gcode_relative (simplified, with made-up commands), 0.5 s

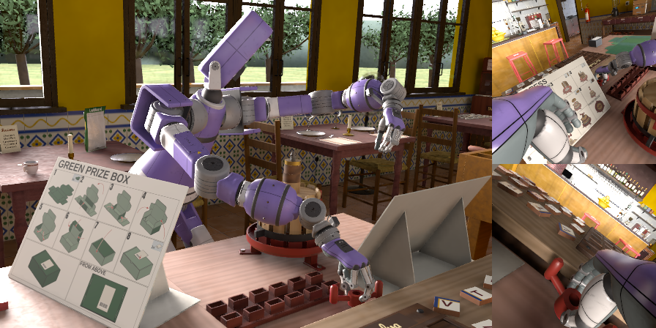R 765 -182 48, 20 -3 -98, 97 -16 21, 30, tips 15 24 124, 24 69 125, 6 70 125, -10 41 58. L 580 304 323, -21 -26 -94, -77 64 0, 30, tips 15 -24 124, 23 -69 125, 7 -69 125, -10 -40 66. Base. Camera 1252 -1227 616, -61 76 -22, 77 63 3

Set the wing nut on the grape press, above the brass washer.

T1 G91 G1 X-59.1 Y26.7 Z91.2 A-0.1 B0.3 C18.4 S15.7
T1 M100 (thumb) -2.0 -10.9 6.6
T1 M100 (index) 0.6 5.7 2.6
T1 M100 (middle) 0.8 5.7 3.3
T1 M100 (ring) 0.0 1.3 -2.4
T2 G91 G1 X0.0 Y0.0 Z0.0 A0.0 B0.0 C0.0 S30.2
